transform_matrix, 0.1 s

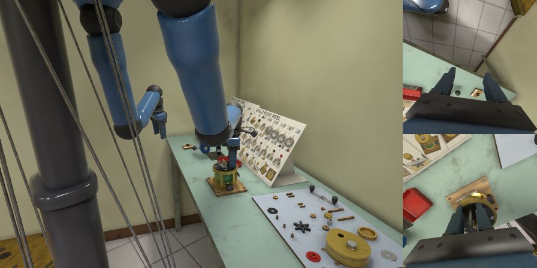R 502 84 108, 0 0 -100, -64 -77 0, 29. L 389 504 163, 11 10 -99, 2 99 10, 64. Base. Camera -166 -581 527, 58 76 -30, 79 -61 -3
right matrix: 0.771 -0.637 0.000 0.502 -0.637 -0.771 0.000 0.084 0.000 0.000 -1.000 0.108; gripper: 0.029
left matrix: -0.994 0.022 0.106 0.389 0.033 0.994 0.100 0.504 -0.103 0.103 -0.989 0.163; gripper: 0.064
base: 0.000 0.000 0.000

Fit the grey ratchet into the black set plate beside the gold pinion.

right matrix: 0.771 -0.637 0.000 0.503 -0.637 -0.771 0.000 0.084 0.000 0.000 -1.000 0.107; gripper: 0.039
left matrix: -0.994 0.022 0.105 0.390 0.033 0.994 0.100 0.504 -0.102 0.102 -0.989 0.163
